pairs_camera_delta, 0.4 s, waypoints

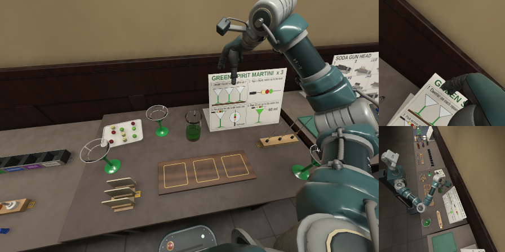R 143 -201 506, 0 65 76, -22 -74 64, 96, tips 15 -12 123, 23 106 124, 6 106 125, -10 40 70, -22 39 64. Base. Head -13 49. Camera 1415, 0 -65 -76

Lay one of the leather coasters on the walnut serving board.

position x=+0 y=+0 z=+3 rotation rx=+0.1 ry=+0.0 rz=+0.0 thumb thumb_x=+0 thumb_y=+0 thumb_z=+0 index index_x=+0 index_y=+0 index_z=+0 middle middle_x=+0 middle_y=+0 middle_z=+0 ring ring_x=+0 ring_y=+0 ring_z=-2 little little_x=+1 little_y=+0 little_z=-3 | base forward=-21 left=+14 turn_left=-0.4 | head pan=-1.0 tilt=-0.8
